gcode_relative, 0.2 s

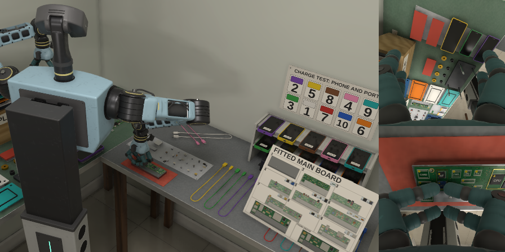R 311 -169 862, -8 3 -100, -35 -94 0, 4, tips 19 -10 109, 19 10 109, -19 9 109, -19 -9 109. L 418 320 1177, 0 0 -100, 0 -100 0, 112, tips 19 66 131, 19 -66 131, -19 -66 131, -19 66 131. Base. Camera -1015 -670 1982, 83 18 -53, 25 -96 7

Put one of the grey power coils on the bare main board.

T1 G91 G1 X0.0 Y0.2 Z2.8 A0.0 B0.0 C0.0 S4.4
